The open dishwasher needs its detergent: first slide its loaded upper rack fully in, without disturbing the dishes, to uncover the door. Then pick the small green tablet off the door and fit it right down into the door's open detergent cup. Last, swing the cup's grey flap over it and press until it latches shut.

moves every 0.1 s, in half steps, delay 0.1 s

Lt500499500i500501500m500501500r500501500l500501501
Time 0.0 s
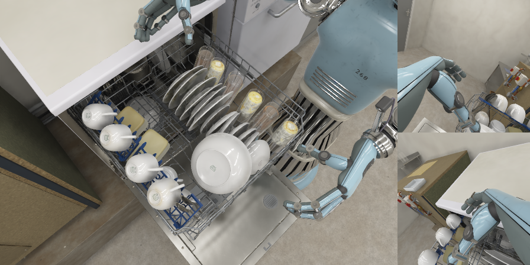C567 R478624363483550415410528534108t516523626i525655627m507655627r489656622l472656603e515628453 L551646286416544531533497594108t516477626i525345627m507345627r489344622l472344603e667608277

L500498500t500495500i500505500m500505500r500505500l500503502
L500496500
Lt500495500i500505500m500505500r500505500l500503502
Lt500496502i500505500m500505500r500505500l500506501
Lt500496502i500505500m500505500r500505500
Lt500496500i500505500m500505500r500505500l500505500
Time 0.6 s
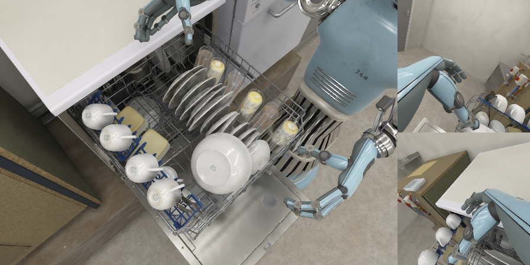C567 R477624363483550415410528534108t516523626i525655627m507655627r489656622l472656603e515628453 L551646286416544531533497594101t516471627i525353627m506352627r489352622l472352607e667608277

Lt500494499i500505500m500505500r500505500l500504499
Li500505500m500505500r500505500l500504500
Li500505500m500505500r500505500l500504500
Li500505500m500505500r500505500l500505500
L502500500t500496499i500505500m500505500r500505500
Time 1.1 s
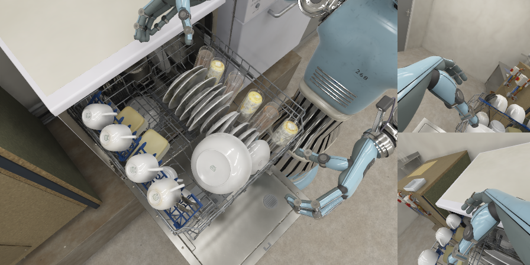C567 R477624363483550415410528534108t516523626i525655627m507655627r489656622l472656603e515628453 L551646286416544531533497594089t516466628i525360627m506360627r489359622l473359607e667608277

L505504495498500496500i500505500m500505500r500505500l500504499
L512510484495498491500t500496500i500505500m500505500r500505500l500504500e511494505
L521514473494496487500t500496500i500505500m500505500r500505500l500505500e519492508
L530520464492496481500t500496500i500505500m500505500r500505500l500505500e528494511
L539528457491496473500t500495500i500505500m500505500r500505500l500505500e535500510
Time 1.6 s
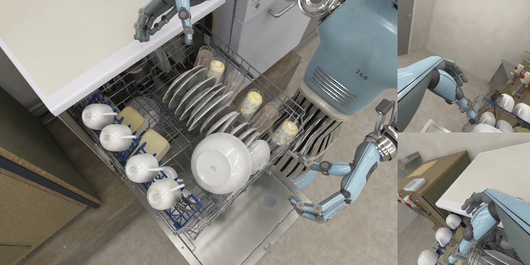C567 R477624363483550415410528534108t516523626i525655627m507655627r489656622l472656603e515628453 L555649282419552528531498595075t516460627i525368627m506368627r489367622l473366606e671607279

L548534452492498469500t500495500i500505500m500505500r500505500l500505500e542504513
L556540451494500467500t500495500i500505500m500505500r500505500l500505500e548508514
L563544454496502466500t500495500i500505500m500505500r500505500l500505500e552514516
L564548462502506468500t500495500i500505500m500505500r500505500l500505500e554522515
L561548474506512471500t500495500i500505500m500505500r500505500l500505500e554532515
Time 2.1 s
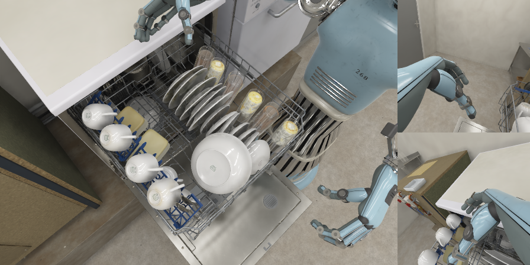C567 R477624363483550415410528534108t516523626i525655627m507655627r489656622l472656603e515628453 L570660269438575525530494595059t517451628i525376627m506375627r489375622l473374606e685610283

L555550487509520475500t500495500i500505500m500505500r500505500l500505500e552540514
L544550501512526480500t499495500i500505500m500505500r500505500l500505500e548548510
L532548514515530488500t499495500i500505500m500505500r500505500l500505500e543558507
L516540528516536498500t500495499i500505500m500505500r500505500l500505500e537568503
L502536536517540506500t500496499i500505500m500505500r500505500l500505500e522572499
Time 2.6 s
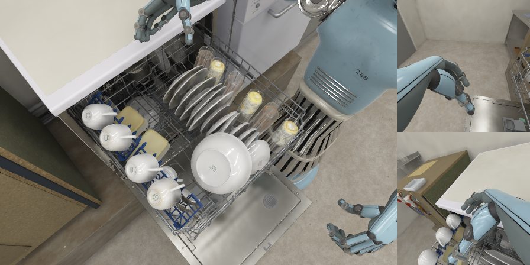C567 R477624363483550415410528534108t516523626i525655627m507655627r489656622l472656603e515628453 L583674270459579545549477584044t516444628i525384627m506383627r489383622l473382606e697625285

L489526544514542512500t500495499i500505500m500505500r500505500l500505500e514572496
L478518549512540519500t500495499i500505500m500505500r500505500l500505500e505572493
R500500500 L470510550509538523500t500495499i500505500m500505500r500505500l500505500e497572490
L466502549507536525500t500495499i500505500m500505500r500505500l500505500
L466496547505534526500t500495501i500505500m500505500r500505500l500505500e484560488
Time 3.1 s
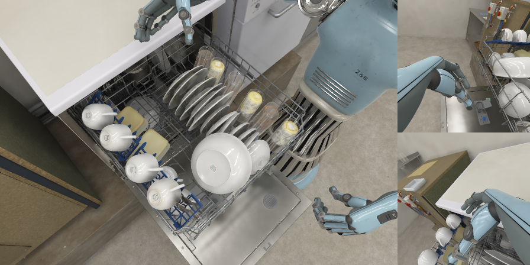C567 R478624363483550415410528534108t516523626i525655627m507655627r489656622l472656603e515629453 L578679283469567567580479557027t516435627i525391627m506391627r489390622l473390606e697644283

L467492544503528526500t500495500i500505500m500505500r500505500l500505500e481554490
L470492538503522524500t500495500i500505500m500505500r500505500l500505500e483546492
L476494531502518520500t500496499i500505500m500505500r500505500l500505500e481536492
L481494523500514516500t500497499i500505500m500505500r500505500l500505500e485526494
L486494516499508510500t500499499i500505500m500505500r500505500l500505500e489518495
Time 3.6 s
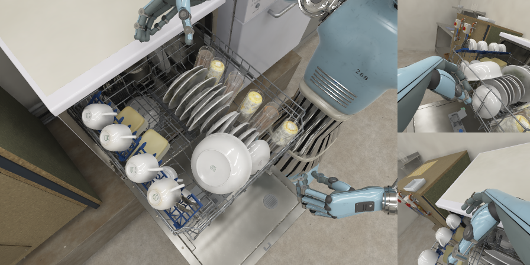C567 R477624363483550415410528534108t516523626i525655627m507655627r489656622l472656603e515628453 L570677294473558576593496536010t517426627i525399627m506399627r489398622l472398606e692655281

L493498509500504504500t500495500i500504500m500505500r500505500l500505500e494508497
Li500504500m500505500r500505500l500503500
Lt500495499i500504500m500504500
Lt500502500
Lt500495498
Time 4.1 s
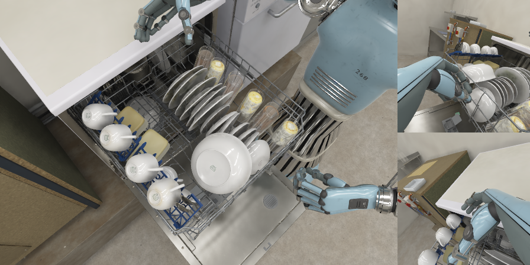C567 R478624363483550415410528534108t516523626i525655627m507655627r489656622l472656603e515628453 L568676296473558577594500533000t517421626i525406627m506406627r489405622l472403606e691656280

L499502504t500496499
L488506516t500496499
L475512529t500506501
L465518541t500497499
L462518547t500497500i500502500
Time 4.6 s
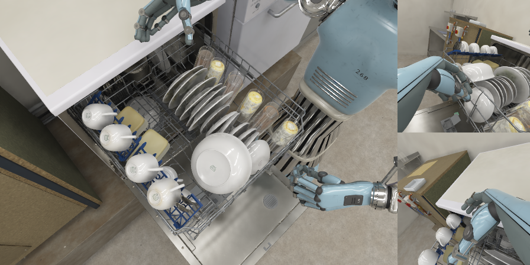C567 R478624363483550415410528534108t516523626i525655627m507655627r489656622l472656603e515628453 L565678300473558577594499533000t516422626i525407627m506406627r489405622l472403606e687656277

L464512547t501489496i499505498m500502499
L467506540t500498499i500501500m501500500
L470502534500500502500t501488495i498507498m500504499
L471500530t501493497i499504499m500502499
L470500536500502500500t500496499i500501500m500499501
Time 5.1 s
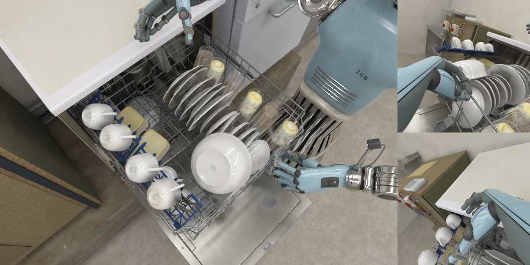C567 R478624363483550415410528534108t516523626i525655627m507655627r489656622l472656603e515628453 L556681310473557577594500533000t516416625i524408627m506408626r489405622l472403606e677663274

L465500543t500499499i501499500
L456502552500504500500i501499501
L447502561500506500500m500498501
L440502572500508500500
L433502579502508500500
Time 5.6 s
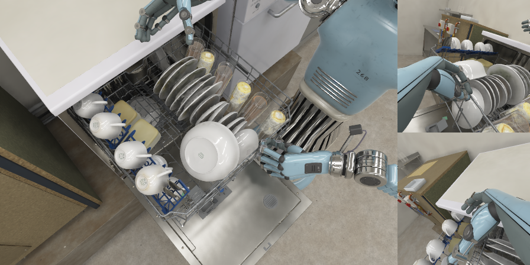C567 R478624363483550415410528534108t516523626i525655627m507655627r489656622l472656603e515628453 L545681322475558578595500531000t516418625i525408627m506409626r489405622l472403606e659676274

L432502581502508502500
L432502581500508502500
L433502579500506500500t500498499i499501500
L433502579502506500500
L432502581502508500500
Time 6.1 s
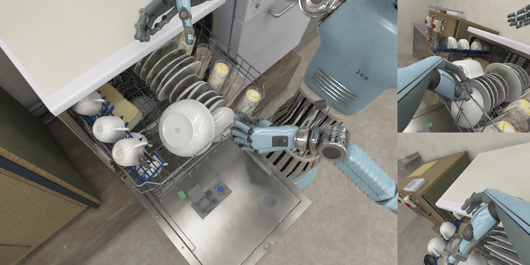C567 R478624363483550415410528534108t516523626i525655627m507655627r489656622l472656603e515628453 L528680341478558579597500526000t516417625i525407628m506409626r489405622l472403606e631687280

L432502581502508500500t501499499
L432502581500508500500
L433502581500508500500i500501499
L433502581502508500500t500498499
L433502581502506502500
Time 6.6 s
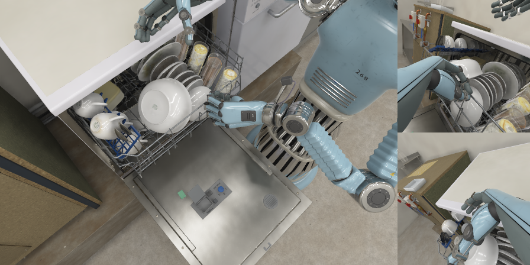C567 R478624363483550415410528534108t516523626i525655627m507655627r489656622l472656603e515628453 L510680361483557580598500520000t516418624i525407627m506409626r489405622l472403606e607688292

L434502583500506502500
L434502583500506500500e431492563
L434502583502506500500e433482561
L435502581502506500500e436464550
L437502578e440462552
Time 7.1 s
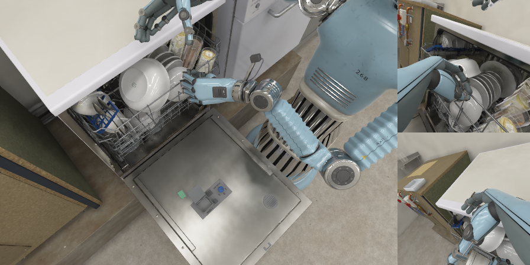C567 R478624363483550415410528534108t516523626i525655627m507655627r489656622l472656603e515628453 L492680380487557581599500516000t516418624i525407627m506408626r489405622l472403606e589682306

L443502574500504500500e446468555
L452502564e455468546
L460502551e464464535
L470502538t500498500e472464522
L477502529e478466517
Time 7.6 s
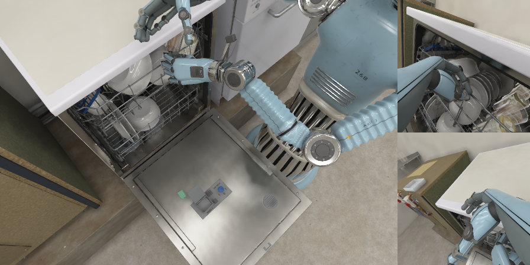C567 R477624363483550415410528534108t516523626i525655627m507655627r489656622l472656603e515628453 L479680396488557581599500514000t516418624i525407627m506408626r489405622l472403606e577672316

L481502525502502500500e482474516
R500500502 L485502522t500498499m500499501e486480516
Le493490509
hold
R497500504 L496504513
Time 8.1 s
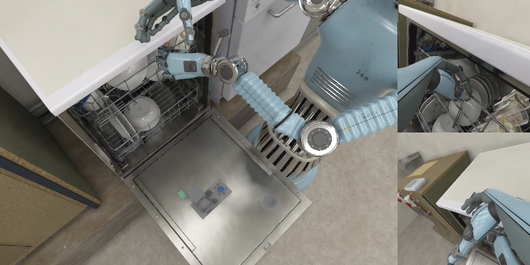C567 R478624363483550415410528534108t516523626i525655627m507655627r489656622l472656603e515628453 L476680399488557581599500514000t516418625i525407627m506410625r489405622l472403606e575668318

Lm500496502
Lt501498499
Lm500495502
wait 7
Lt500499499
hold
hold
hold
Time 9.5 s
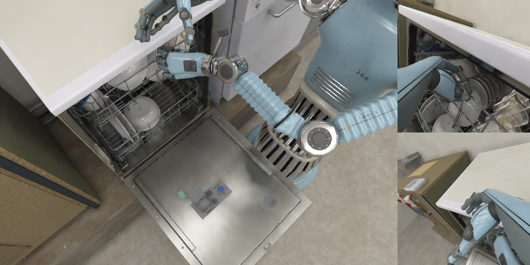C567 R478624363483550415410528534108t516523626i525655627m507655627r489656622l472656603e515628453 L476680399488557581599500514000t517419624i525407627m505411625r489405622l472403606e575668318

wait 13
Lm500494503
hold
hold
hold
hold
hold
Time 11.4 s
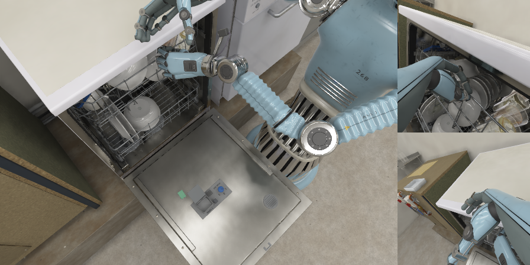C567 R478624363483550415410528534108t516523626i525655627m507655627r489656622l472656603e515628453 L476680399488557581599500514000t517419624i525407627m505411625r489405622l472403606e575668318

hold
hold
hold
hold
hold
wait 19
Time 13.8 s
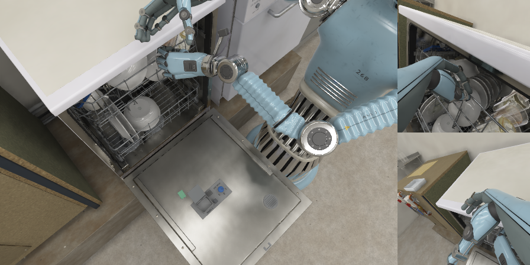C567 R478624363483550415410528534108t516523626i525655627m507655627r489656622l472656603e515628453 L476680399488557581599500514000t517419624i525407627m505411625r489405622l472403606e575668318

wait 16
Lm500495502
hold
hold
Rm500499500
Ri497500500m499485502r500490503l500498502
Ri494500500m498448493r499458502l502475514
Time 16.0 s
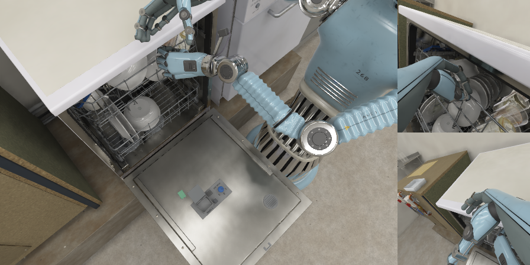C567 R478624363483550415410528534108t516523626i525655627m507654627r489656623l472656603e515628453 L476680399488557581599501514000t517419624i525407627m505411625r489405622l472403606e575668318

Ri492500500m500423468r500424481l506432511
Rm501435459r502423454l509411477
Rm502467467r502452454l506434447
Rr502482468l502473454
Rm501496491r501496488l500498477 Lm500495503
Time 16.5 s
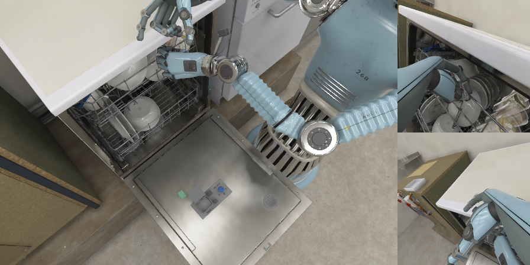C567 R478624363483550415410528534075t516522627i516655627m506571588r490566581l480561577e515628453 L476680399488557581599501514000t517419624i525407627m505411625r489405622l472403606e575668318

Rt500499499r501499494l501500493
Rt500500499m500499496r500499497l501501496
Rl501500497
Rt500499500l501500498
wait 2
Lt500498499
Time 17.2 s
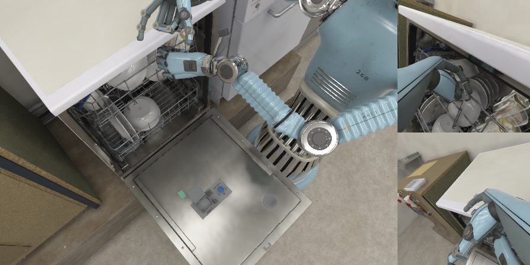C567 R478624363483550415410528534073t516523627i516655627m507569582r491563571l479561563e515628453 L476680399488557581599501514000t517418624i525407627m505411625r489405622l472403606e575668318

Rt500503500i500496500 Lt500499499
R494498497500498498500t500508502i500488500 L499506508t500506502i500495501m500489503r499495501l500495501
R490492487502498498500t500510501i500488500 L502506504t500516504i502483502m500475504r500486502l500487501e501494490
R485488476503498496500t500510500i500488500 L515506488t500527504i501475502m500468504r500472501l500473501e506488469
R482484468505496493500t500511499i500488500 L529506470t500525502i500473500m501470503r500477500l499475500e516496454
R479480458505494493500t500510500i500488500 L544506446t500516500i498482498m501480500l501484499
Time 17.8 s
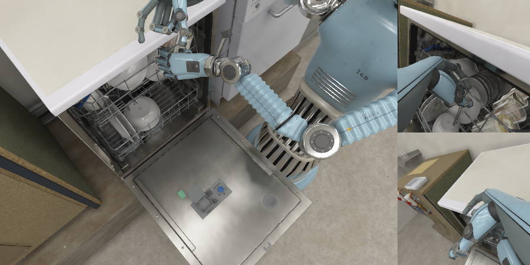C567 R475621359487552416411530533051t516536627i516638627m507569582r491563571l479561563e511628446 L479680397489557582599500514042t517442628i526383629m505382629r489381624l472379608e576667313

R481474448505494493500i500488500e473488433 L563500424t500507500m501489498r500492499l501492498
R483472442507494491500i500488500e480472436 L574496412t500503500m500495498r500495499e564520413
R481472444507494491500t500504498i500489500e484472435 L576496412t500500499i500499500m500498499l500497499e570520417
R478472450507494491500t500505499i500495500e488476435 L576496416t500497497m500501500e574508418
R476472453507494493500t500511500i500496500e495468444 L574492418t500498499e579492420
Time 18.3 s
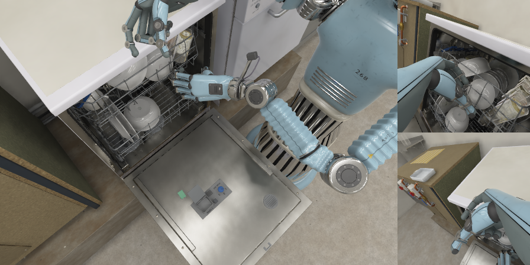C567 R470615344497559419411536529035t516544628i517621627m507569582r491563571l479561563e506622427 L498680375488556582599500514059t516449628i525374627m506373627r489373622l473370606e594672291

R476472453505496493500t500512500e499466446 L574490418500502500500e581482423
R478472452505496493500i500499500 L576488418
R476474451507496491500t500501500i500497500m500499498r500500499l501500498 L576488416
R475474449505494491500t500502500i499500500m500499500r500501500l501500500 L574486416
R478474450505494493500i500499500m500499499 L574488416
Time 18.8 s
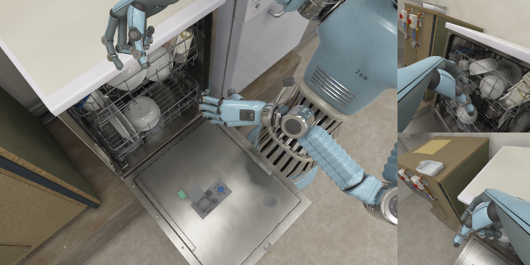C567 R463607331507564424413542527024t517554628i516618627m507569582r491563571l480561562e506614409 L518677353488556582599501514058t516448628i525374627m506373627r489373622l473370606e618665272

R478476454505496493500t499503500i500498500m501499497r500500498l500500498 L574488418
R483480460503498496500t499501500i500501500m501500500r500500501l501500500 L573488420
R486484467504498498500t499502500i500498500m500499498r500500499l501500499 L569488423
R489488477502498498500i500502500m500499500r500500501l501500501 L557490438
R490490485500498498500t499501500i500499500 L539492457
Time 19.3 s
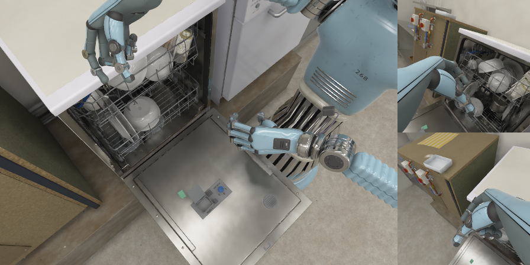C567 R460602320514567427415545526021t517556628i516617627m507569581r491563571l480561562e511606394 L536674333488556582599501514058t516448628i525374627m506373627r489373622l473370606e645649264

R493496493500500500500t499501500i500499500m500499497r499500498l500500498 L519496477
Rm500499496r499500496l500500497
Rl501500497 L502500500
Rt500503499i500502500m500500501r500500503l501500502
R500498502r500500503l501499503
